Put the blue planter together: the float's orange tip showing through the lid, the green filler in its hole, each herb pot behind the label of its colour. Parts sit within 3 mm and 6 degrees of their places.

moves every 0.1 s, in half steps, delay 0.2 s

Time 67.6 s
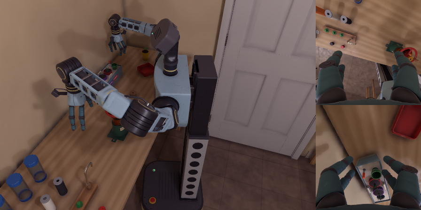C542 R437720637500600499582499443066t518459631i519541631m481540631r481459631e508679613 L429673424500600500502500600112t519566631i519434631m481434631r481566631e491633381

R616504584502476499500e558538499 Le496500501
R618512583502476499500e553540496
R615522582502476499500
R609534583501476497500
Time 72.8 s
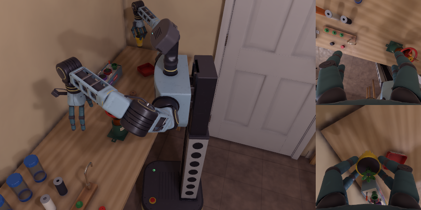C542 R467708672499600500571500430042t518471631i519529631m481529631r481471631e509676613 L429673424500600500502500600112t519566631i519434631m481434631r481566631e491634381

R501496497
hold
hold
B499501503
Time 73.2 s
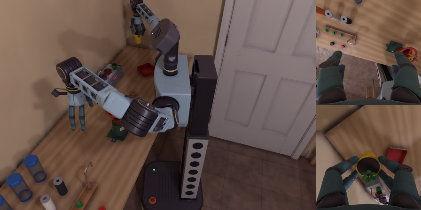C542 R466706672499600500569500427042t518471631i519529631m481529631r481471631e508675612 L429673424500600500502500600112t519566631i519434631m481434631r481566631e491634381

B496505512
B491511525
B486517538
B481522549
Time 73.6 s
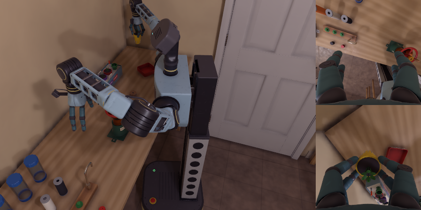C542 R462707670500600499571500429042t518471631i519529631m481529631r481471631e505675609 L431673421500600499500501600112t519566631i519434631m481434631r481566631e496634377

B477526559
B474529567
B473531572
B472532574
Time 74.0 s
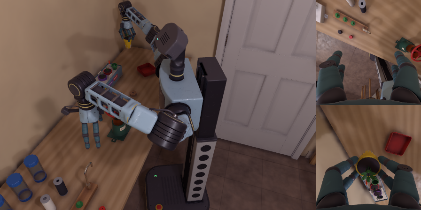C542 R443706646499600500581500441042t518471631i519529631m481529631r481471631e494675592 L452674395500600500484500599112t519566631i519434631m481434631r481566631e525634362

B471532575
B472531573
R504498499500502500500 B474530568
B476527561
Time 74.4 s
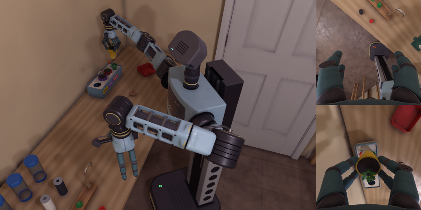C542 R422706608500600500592500461042t518471631i519529631m481529631r481471631e483675567 L486674366500600500462500593112t519566631i519434631m481434631r481566631e565634350

B480523552
B485518542
B489513530
B494507516
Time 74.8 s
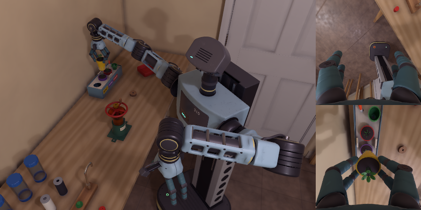C542 R412705576500600500597500477042t518471631i519529631m481529631r481471631e479675548 L518673349500600500447500585112t519566631i519434631m481434631r481566631e595634347

hold
hold
hold
hold
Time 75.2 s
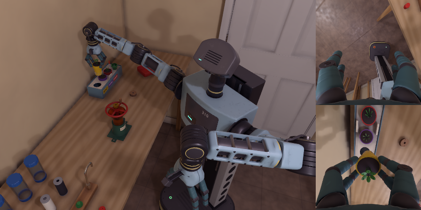C542 R410706568500600500598500481042t518471631i519529631m481529631r481471631e479675545 L526673346500600500443500582112t519566631i519434631m481434631r481566631e601634347

hold
hold
hold
hold
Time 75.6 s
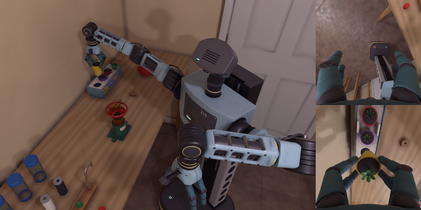C542 R410706569500600500598500481042t518471631i519529631m481529631r481471631e479675545 L525673346500600500443500582112t519566631i519434631m481434631r481566631e601634347

R494524494
R486548488
R481566485
R481564485
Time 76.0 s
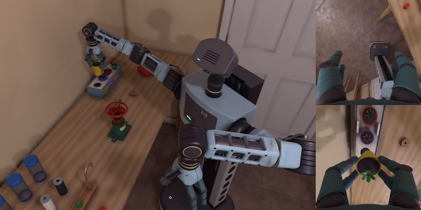C542 R409708568500600500598500481042t518471631i519529631m481529631r481471631e479676545 L525673346500600500443500582112t519566631i519434631m481434631r481566631e601634347

R486544490
hold
R501504497
hold
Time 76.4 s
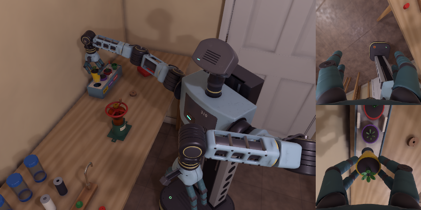C542 R406718566500600500598500481042t518471631i519529631m481529631r481471631e478677544 L525673346500600500443500582112t519566631i519434631m481434631r481566631e601634347

hold
hold
R501510497
R501522497502500499500
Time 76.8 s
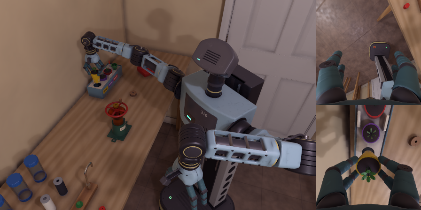C542 R406719566500600500598500481042t518471631i519529631m481529631r481471631e478677545 L525673346500600500443500582112t519566631i519434631m481434631r481566631e601634347

R504532499
R504536499
R504542499
R504548499
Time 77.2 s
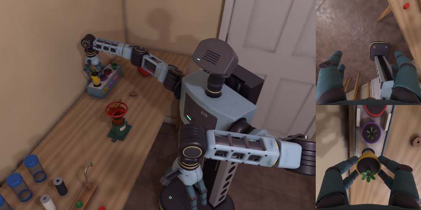C542 R406724566500600501598500481042t518471631i519529631m481529631r481471631e479679545 L525673346500600500443500582112t519566631i519434631m481434631r481566631e601634347

R504554499
R504554501
R504546501
R503536501
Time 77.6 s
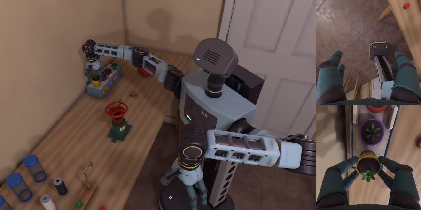C542 R406733566501600501598499481042t518471631i519529631m481529631r481471631e480680546 L525673346500600500443500582112t519566631i519434631m481434631r481566631e601634347

R502524499
R502516499
hold
R504504499
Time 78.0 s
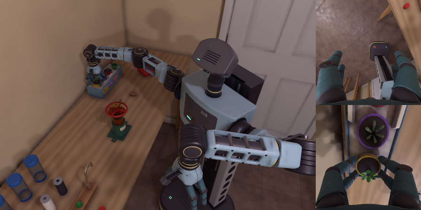C542 R406739566500600501598500481042t518471631i519529631m481529631r481471631e480681546 L525673346500600500443500582112t519566631i519434631m481434631r481566631e601634347

hold
hold
hold
Rt500506499i500491498m500490498r500510498
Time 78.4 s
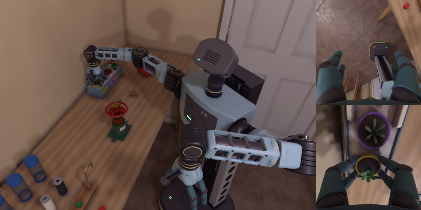C542 R406739566500600500598500481043t518470631i519529631m481530631r481470631e480681546 L525673346500600500443500582112t519566631i519434631m481434631r481566631e601634347

Rt500502500i500497500m500497500r500503500
Rt500499500i500501500m500501500r500499500
Rt500497500i500503500m500503500r500497500
Rt500495500i500505500m500505500r500495500
Rt500494500i500507500m500507500r500493500
Rm500505500r500495500
Rt500498500i500503500
Rm500501500
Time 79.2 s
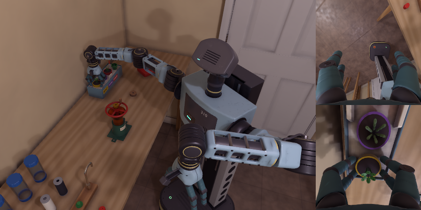C542 R406740566500600500598500481055t518464631i519535631m481536631r481464631e480681546 L525673347500600500443500582112t519566631i519434631m481434631r481566631e601634347

hold
hold
R502472499
R504444499
R505416496
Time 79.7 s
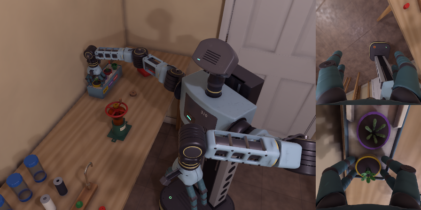C542 R406739566500600501598500481057t518463631i519536631m481537631r481463631e480681546 L525673346500600500443500582112t519566631i519434631m481434631r481566631e601634347

R510402491
R515396481
R522398470
R524410470
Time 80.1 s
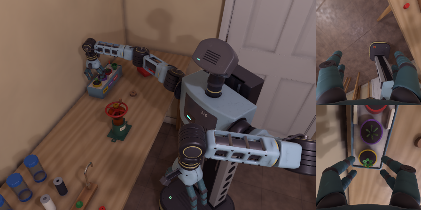C542 R407724564500600500598500481057t518463631i519536631m481537631r481463631e481679547 L525673346500600500443500582112t519566631i519434631m481434631r481566631e601634347

R523426472500500500500
R517452480
hold
hold
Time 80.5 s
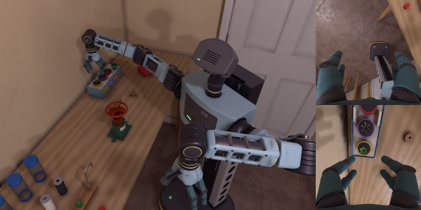C542 R410711560500600500598501481057t518463631i519536631m481537631r481463631e482679548 L525673346500600500443500582112t519566631i519434631m481434631r481566631e601634347

hold
hold
hold
hold
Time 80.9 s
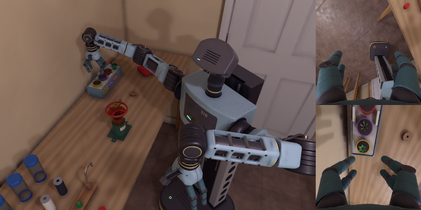C542 R410710559500600500598500481057t518463631i519536631m481537631r481463631e482679548 L525673346500600500443500582112t519566631i519434631m481434631r481566631e601634347

hold
hold
hold
hold
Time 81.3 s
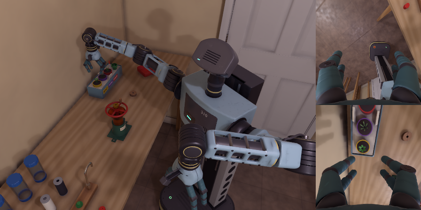C542 R410710559500600500598500481057t518463631i519536631m481537631r481463631e482678548 L525673346500600500443500582112t519566631i519434631m481434631r481566631e601634347

hold
hold
hold
hold
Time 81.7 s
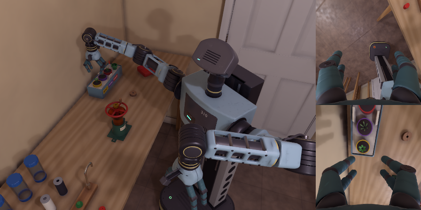C542 R410710559500600500598500481057t518463631i519536631m481537631r481463631e482678548 L525673346500600500443500582112t519566631i519434631m481434631r481566631e601634347

done
